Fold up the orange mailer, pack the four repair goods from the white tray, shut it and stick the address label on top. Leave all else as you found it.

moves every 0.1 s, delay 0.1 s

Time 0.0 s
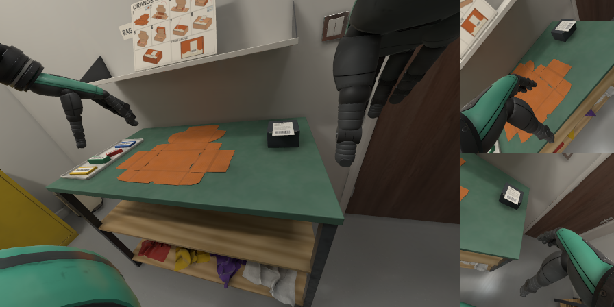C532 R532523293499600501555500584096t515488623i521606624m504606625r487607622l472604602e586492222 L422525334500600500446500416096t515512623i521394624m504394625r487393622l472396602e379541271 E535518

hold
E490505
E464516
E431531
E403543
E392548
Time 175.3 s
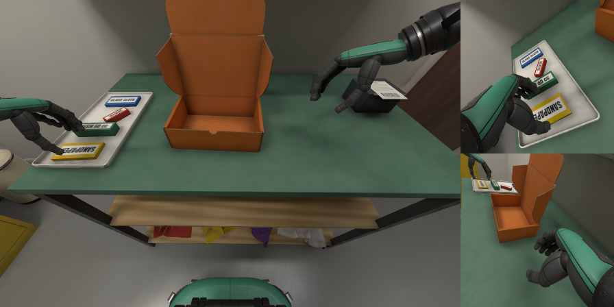C550 R558549331470594481431492572045t515517624i521577625m504576625r488577622l472580609e620539253 L397568319512599503504503400065t515493625i521413626m504413625r487412621l473410609e377503212 E500533

R500500501
hold
L500500501
hold
hold
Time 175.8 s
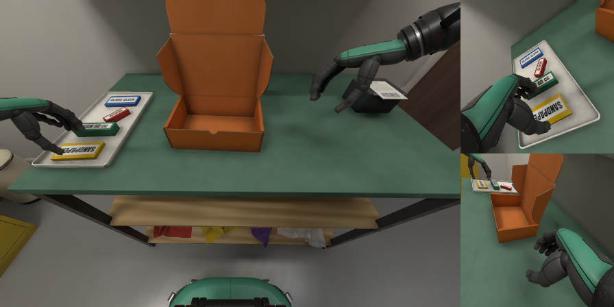C550 R558549331470594481431492572045t515517624i521577625m504576625r488577622l472580609e619539253 L397568319511599503504503400065t515493625i521413626m504413625r487412621l473410609e377503212 E500533

L501511499
L501521499
L501521500
L500516500
L500513500
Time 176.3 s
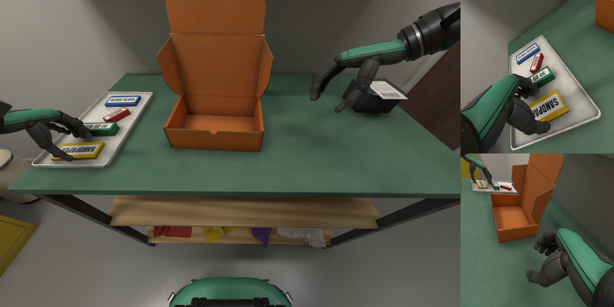C550 R558549331470594481431492572045t515517624i521577625m504576625r488577622l472580609e619539253 L398575319512599503504503400065t515493625i521413626m504413625r487412621l473410609e377504214 E500533

L500510500
L500507499i500498500
Lt501493500i500501500m500502500
Lt501488500i500505500m500503500
Lt501485500i500507500m500504500
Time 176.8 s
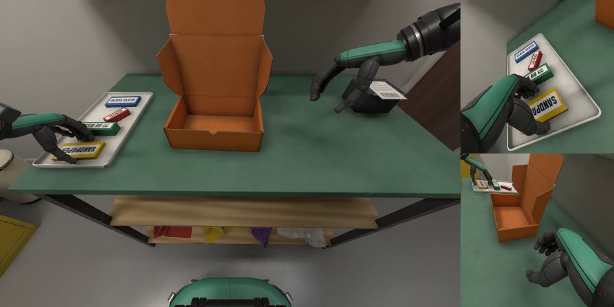C550 R558549331470594481431492572045t515517624i521577625m504576625r488577622l472580609e619539253 L398577320511599503504503400066t515494624i521413626m504413625r487412621l473410609e376505215 E500533

Lm500505500r500506500l500506500
Lt501485499i500505500m500506500r500508500l500508500
L499506501t501486498i500505499m500507499r500509500l499508500
Lt501487498i500507499r500506500l499505500
Lt500486498i500508499m500506500r500502500l500504500
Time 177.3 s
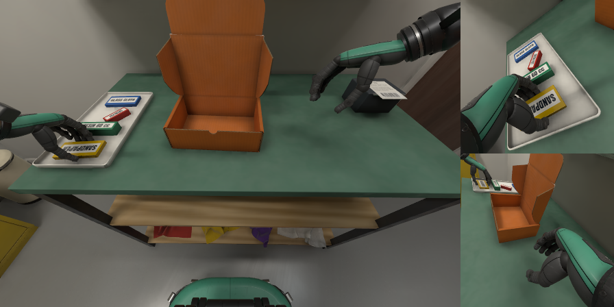C550 R558549331470594481431492572045t515517624i521577625m504576625r488577622l472580609e619539253 L398577320511599503504502400052t515486624i521419626m504419625r487420622l472420609e376505215 E500533

Li500508499
Ll500502500
hold
hold
L500503500e502496501
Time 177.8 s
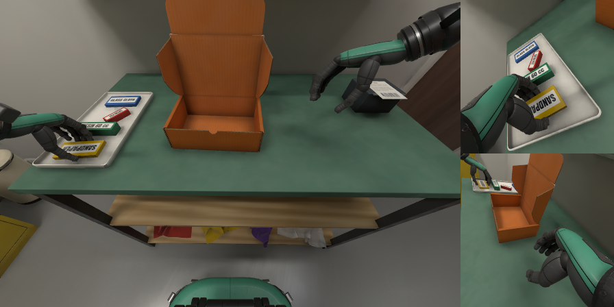C550 R558549331470594481431492572045t515517624i521577625m504576625r488577622l472580609e619539254 L398577320511599503504503400051t515486624i521420625m504420625r487420622l473423609e376505215 E500533

L500499499e502495500
L500491499
L500481499
L500472499
L500469499
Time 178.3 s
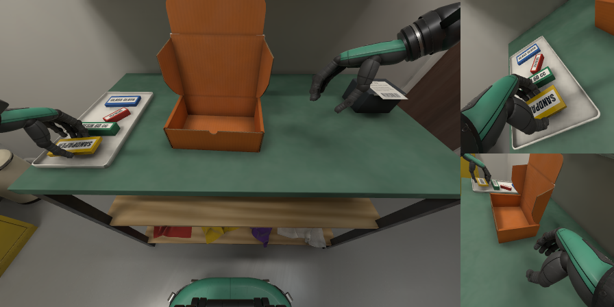C550 R558549331470594481431492572045t515517624i521577625m504576625r488577622l472580609e620539253 L398572319512599503504503400051t515486624i521420625m504420625r487420622l472423609e377503213 E500533

L500480500
L499493500
hold
L500500500
L504499501
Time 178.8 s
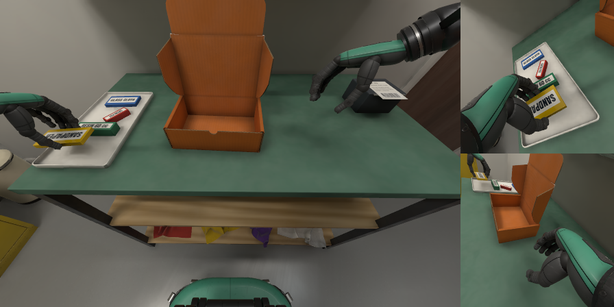C550 R558549331470594481431492572045t515517624i521577625m504576625r488577622l472580609e619539253 L398565319512599503504503400051t515486624i521420625m504420625r487420622l472423609e378502211 E500533

L520492506500502500500
L537485512500504500500
L545482515500505501500e497506525
L546482514500505501500e500501528
L547484512500505500500e505490527
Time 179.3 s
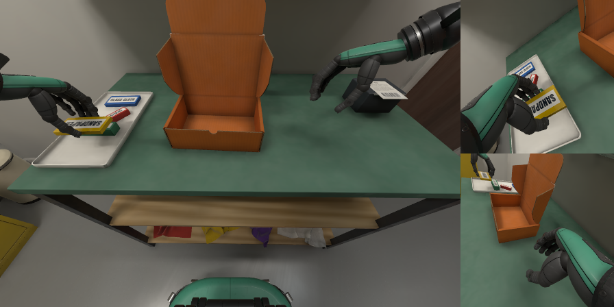C550 R558549331470594481431492572045t515517624i521577625m504576625r488577622l472580609e619539253 L413558324511599502498502400051t515486624i521420625m504420625r487420622l472423609e377504218 E500533

L548485510500504499500e513476526
L551489506500503499500
L552492503501502499500
L552495500
L552497498
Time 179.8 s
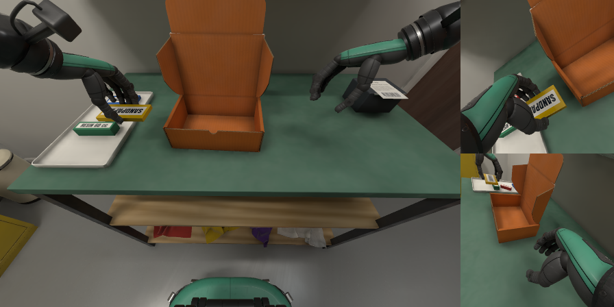C550 R558549331470594481431492572045t515517624i521577625m504576625r488577622l472580609e619539253 L440552328511599501493502400051t515486624i521420625m504420625r487420622l472423609e384492232 E500533

L552499496500501500500e527477522
L552500496e521489526
L551500496e516498530
L549500498e516503532
L545501506e517507536
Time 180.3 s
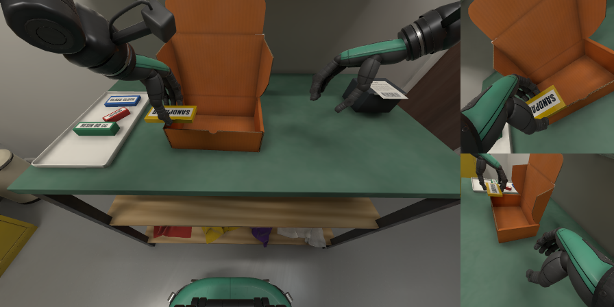C550 R558549331470594481431492572045t515517624i521577625m504576625r488577622l472580609e619539253 L468552326510599502492502400051t515486624i521420625m504420625r487420622l472423609e397482246 E500533

L538505516e517514539
L523510526e511521536
L509518530e505527531
L502526522e499529524
L500533512e495530519
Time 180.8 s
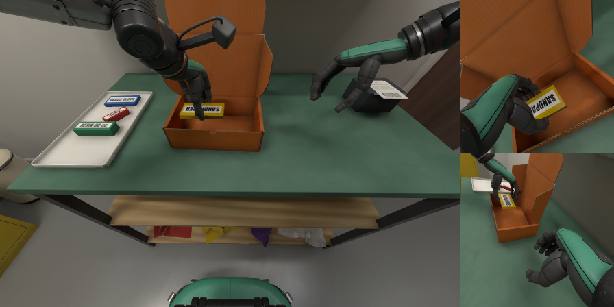C550 R558549331470594481431492572045t515517624i521577625m504576625r488577622l472580609e619539253 L482558337510599501493502400051t515486624i521420625m504420625r487420622l472423609e405490265 E500533

L500535507501500499500e495528515
L500534505e500520512
L500525503e502512508
L500513501
L500509500
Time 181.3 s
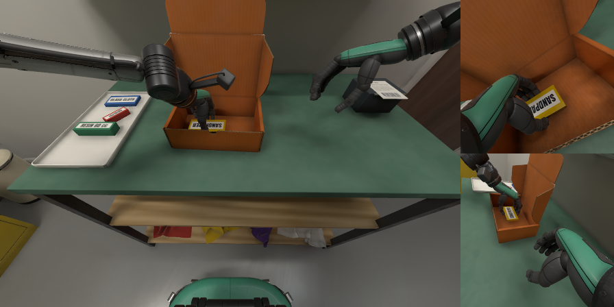C550 R558549331470594481431492572045t515517624i521577625m504576625r488577622l472580609e619539253 L483575341511599502493503400051t515486624i521420625m504420625r487420622l472423609e405503273 E500533

L500507500
L500505500
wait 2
L499502499t500489499i499505500m500504499
L499501499t500496500i500502500m500501500
L499500499t500501500i500499500m500499500r500499500l500499500
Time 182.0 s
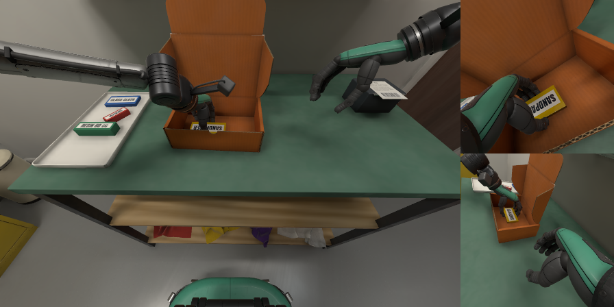C550 R558549331470594481431492572045t515517624i521577625m504576625r488577622l472580609e619539253 L483577341511599502492503400051t515486624i521420625m504420625r487420622l472423609e405504274 E500533

L500497499t500501500m500499500r500498500l500498500
L500492500t500502500i500498500m500498500r500497500l500497500
L500483500t500502500i500498500m500497500r500497500l500497500
L499469498t500506500i500495500m500495500r500495500l500493500
L498458494t500507500i500494500m500494500r500494500l500491500
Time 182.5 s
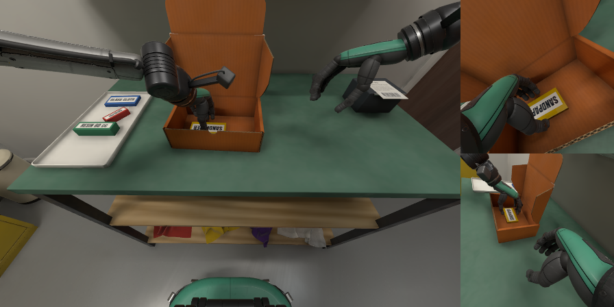C550 R558549331470594481431492572045t515517624i521577625m504576625r488577622l472580609e619539253 L483572341511599502493503400058t515489624i521417625m504417625r487416622l473420609e405502273 E500533

L498458484t500505500
L495466475e487491482
L485478470m500499500l500498499e478499478
L473489470e470506472
L460495481e467515470
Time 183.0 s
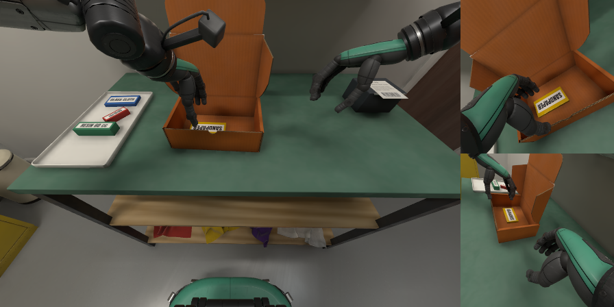C550 R558549331470594481431492572045t515517624i521577625m504576625r488577622l472580609e619539253 L478554329511599502493503400069t515495624i521412625m504412625r487411622l473412609e398497264 E500533

L451499495
L446500503l499496499
L446501504
L446500504
L448500506
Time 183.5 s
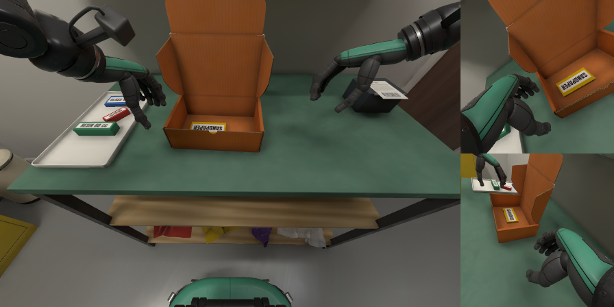C550 R558549331470594481431492572045t515517624i521577625m504576625r488577622l472580609e619539253 L451554327512599502492503400069t515495624i521412625m504411625r487411622l472409609e381508246 E500533

L457502520500499501500
L467504536500497501500
L472505544500496500500e507495517
L472504545500497500500e509495520
L471504545501497500500e512494524
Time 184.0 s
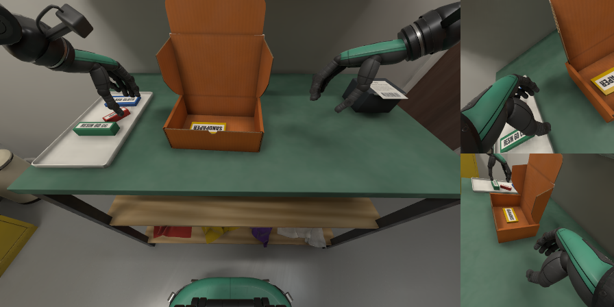C550 R558549331470594481431492572045t515517624i521577625m504576625r488577622l472580609e619539253 L430555343512599501496502400069t515495624i521412625m504411625r487411622l472409609e378513244 E500533

L471504544501496500500e514493525
L472506543501496500500e515496526
L472508543501497501500e516501527
L472510539501498501500
L472514534501498500500
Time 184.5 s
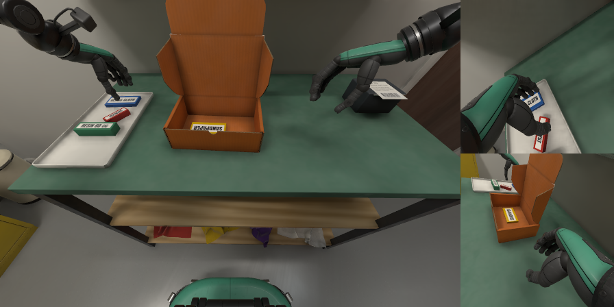C550 R558549331470594481431492572045t515517624i521577625m504576625r488577622l472580609e619539253 L414559367511599502501502400069t515495624i521412625m504411625r487411622l472409609e386511258 E500533

L473516531
L475517527
L485511517
L496504506
hold
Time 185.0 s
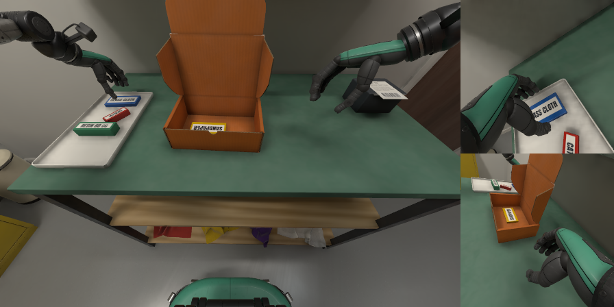C550 R558549331470594481431492572045t515517624i521577625m504576625r488577622l472580609e619539253 L401566379511599502503502400069t515495624i521412625m504411625r487411622l472409609e394516269 E500533

hold
hold
hold
L496511501
L492521502
L494522502
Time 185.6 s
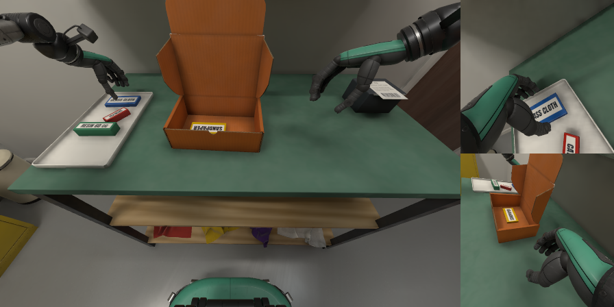C550 R558549331470594481431492572045t515517624i521577625m504576625r488577622l472580609e619539253 L401568380511599503503503400069t515495624i521412625m504411625r487411622l472409609e394517270 E500533

L498516501
L501512500
L501509499
L500506500
hold
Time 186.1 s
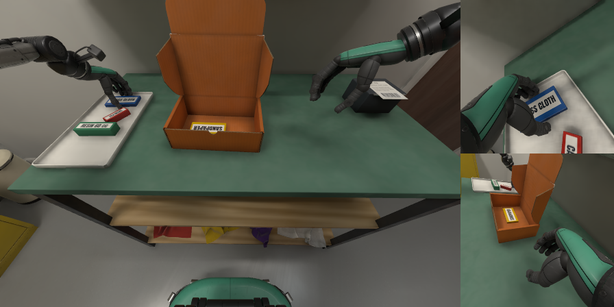C550 R558549331470594481431492572045t515517624i521577625m504576625r488577622l472580609e619539253 L400577380511599503503503400069t515496624i521412625m504411625r487411622l472409609e394521271 E500533

hold
Lt500499500
Lt500496500i500503500m500503500r500503500l500503501
L500501499t500494500i500505500m500505500r500505500l500505501
L500500499i500505500r500505500
L499500500t500494500i500505500m500505500r500505500l500503500
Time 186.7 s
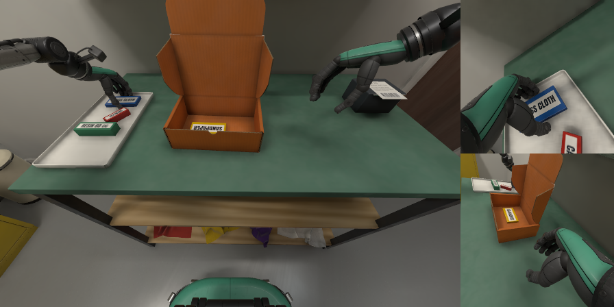C550 R558549331470594481431492572045t515517624i521577625m504576625r488577622l472580609e619539253 L400577380511599503503502400065t515494624i521414625m504414625r487414622l472412610e394521271 E500533

Lt500495500i500505500m500505500r500505500l500503499
L500500500t500495500i500505500m500505500r500505500l500503500
Lt500500501i499500500m500505500r500505500l500504500
Li500499500m500501500r500501500l500505500
Lt500493500i500503500l500505500
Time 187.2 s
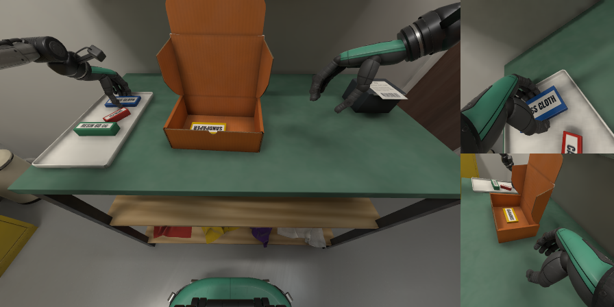C550 R558549331470594481431492572045t515517624i521577625m504576625r488577622l472580609e619539253 L400577380511599503503503400056t515490624i521420626m504420625r487421622l473418609e394521271 E500533

Lt501487499i500506500m500501500r500501500
L500500500t501483498i500508499m500503499
L500497500
L500493500t500485498i500509499m500505499r501503500l500502500
L500486500
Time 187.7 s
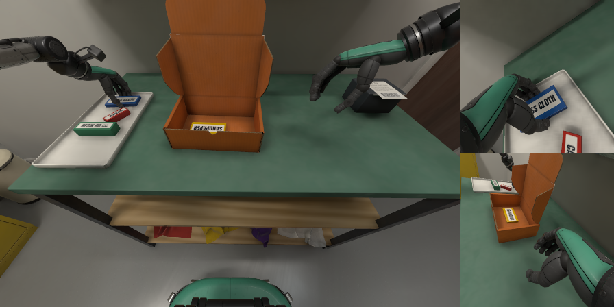C550 R558549331470594481431492572045t515517624i521577625m504576625r488577622l472580609e619539253 L400576380511599503503502400053t516488625i521420625m504420625r487420622l473423609e394521271 E500533

L500479499
L500472499
L500470499
L500480499
L499493499
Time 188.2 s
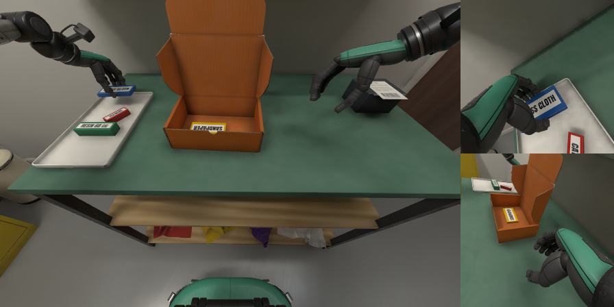C550 R558549331470594481431492572045t515517624i521577625m504576625r488577622l472580609e619539253 L400565380511599503503503400053t516488624i521421625m504420625r488421622l473424609e394516270 E500533

L499499500
hold
L502499497
L511495480500501500500
L520491461500502500500
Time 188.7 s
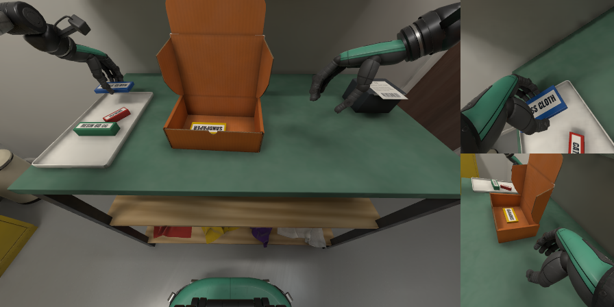C550 R558549331470594481431492572045t515517624i521577625m504576625r488577622l472580609e619539253 L400563379511599503503503400053t516488624i521421625m504420625r488421622l473424609e394515270 E500533

L525489452500503500500
L526489451500503500500
L526490452499503500500e479506465
L526491453499503500500
L526490453499503500500
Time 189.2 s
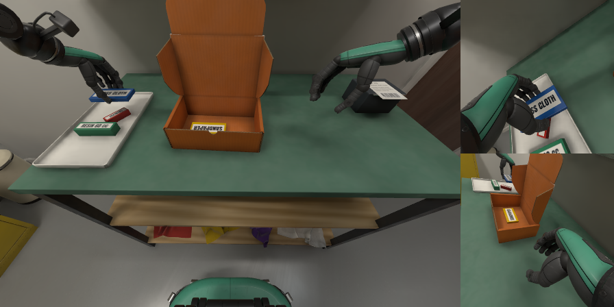C550 R558549331470594481431492572045t515517624i521577625m504576625r488577622l472580609e619539253 L413558356511599503498503400053t516488624i521421625m504420625r488421622l473424609e380514250 E500533

L528490453499503500500
L534491458499503500500
L540493464499503500500
L545495473
L550496481
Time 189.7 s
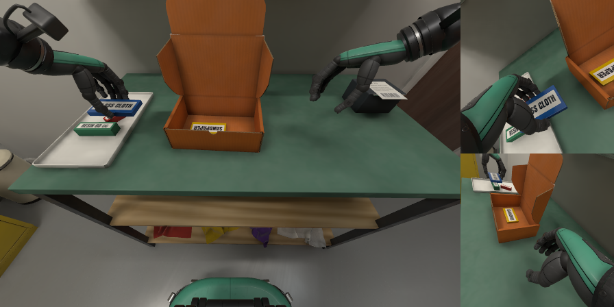C550 R558549331470594481431492572045t515517624i521577625m504576625r488577622l472580609e619539253 L430553333511599503493504400053t516488624i521421625m504421625r488421622l473424609e375518238 E500533

L553498488499501499500e512480521
L554499493e517477527
L554500495t499485498r500503499e523475531
L554499495e527473531
L554501497499500500500e532474532
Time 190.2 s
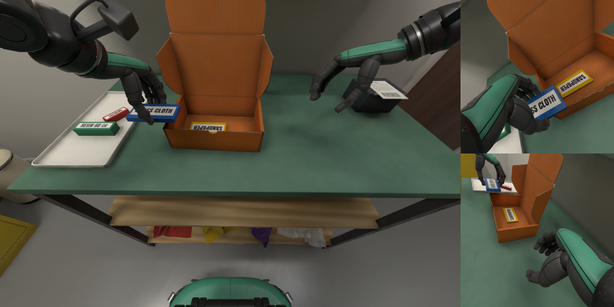C550 R558549331470594481431492572045t515517624i521577625m504576625r488577622l472580609e619539253 L458552327511599502492503400053t515488624i521421625m504421625r488421622l473424609e383506249 E500533

L551501502e535476531
L538505516e531488529
L523509530
L510520529
L502529523
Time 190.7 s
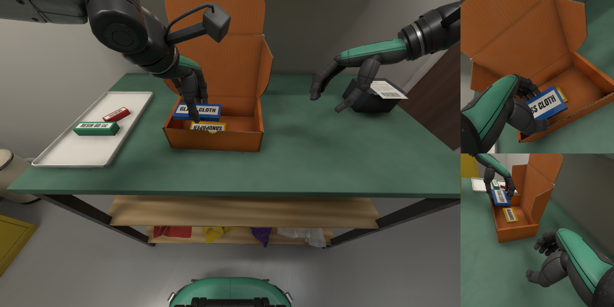C550 R558549331470594481431492572045t515517624i521577625m504576625r488577622l472580609e619539253 L481554333511599501493502400053t515488624i521421625m504421625r488421621l473424609e400496266 E500533

L499535516
L500535510
L499526505
L499514502
L500508500
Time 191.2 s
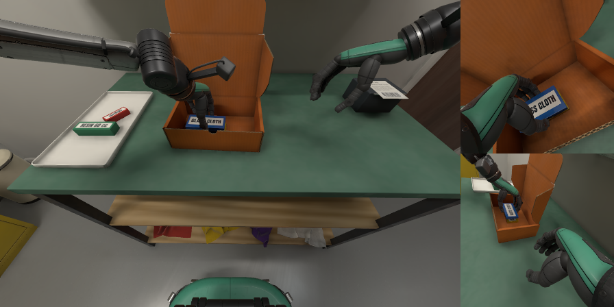C550 R558549331470594481431492572045t515517624i521577625m504576625r488577622l472580609e619539253 L483571341511599501492502400053t515488624i521421625m504421625r488421621l473424609e404501273 E500533

L500507500
L499505499
hold
hold
hold
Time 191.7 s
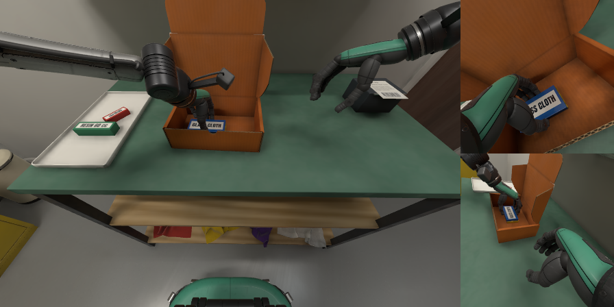C550 R558549331470594481431492572045t515517624i521577625m504576625r488577622l472580609e619539253 L482574341511599502492503400053t515488624i521421625m504421625r487421621l473424609e405502273 E500533

L500499500t500492500i500504500m500502500r500501500
Lt499500500i500501500m500501500r500501500
L500498500t500501500i500499500m500499500r500499500l500499500
L500495500t500501500i500498500m500498500r500498500l500498500
L500490500t500501500i500497500m500497500r500497500l500497500
L500484499t500502500i500497500m500497500r500497500l500496500
L499471496t500504500i500494500m500494500r500493500l500489500e494494492
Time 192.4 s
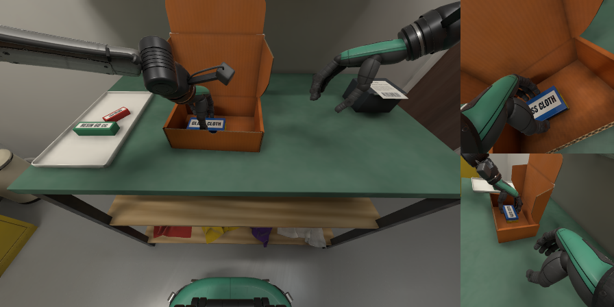C550 R558549331470594481431492572045t515517624i521577625m504576625r488577622l472580609e619539253 L482571341511599502493502400059t515491624i521418626m504418625r487418622l473422609e405502273 E500533

L499461491l500489500
L498465479t500502500
L495473469
L482484469
L468492475
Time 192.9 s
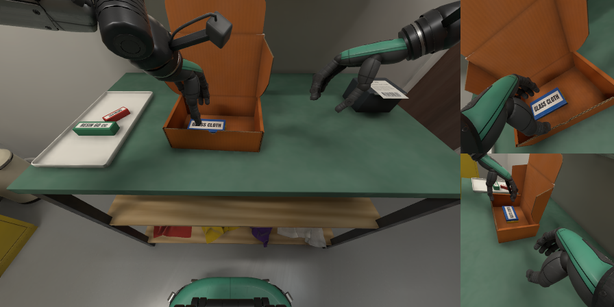C550 R558549331470594481431492572045t515517624i521577625m504576625r488577622l472580609e619539253 L480554331511599502492503400067t515495624i521412626m504413625r487412622l473412610e400496265 E500533

L457497487l499498499
L451499498
L449501503e470528471
L449500504t500499500
L449500504
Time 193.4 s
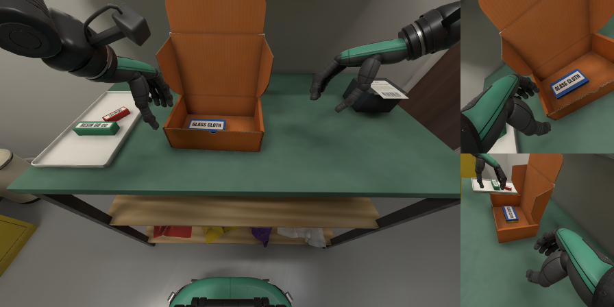C550 R558549331470594481431492572045t515517624i521577625m504576625r488577622l472580609e619539253 L456553326512599502492502400067t515495624i521412626m504413625r487412622l473414610e383506249 E500533

L449500503
L450503502501498500500
L450505500501495500500
L450506499500494501500
L451506499500495501500
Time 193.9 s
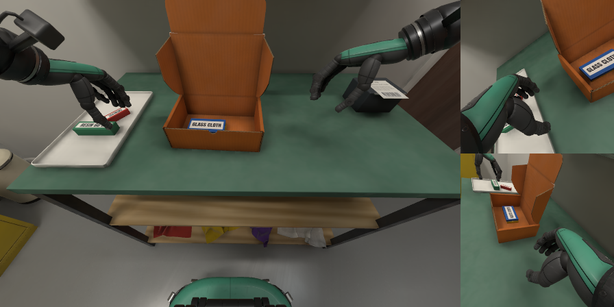C550 R558549331470594481431492572045t515517624i521577625m504576625r488577622l472580609e619539253 L428555327512599503497503400067t515494624i521412626m504413625r487412622l473414610e374520234 E500533

L452508502500495500500
L453509505500495500500
L458512511
L464514516500498501500
L469516521
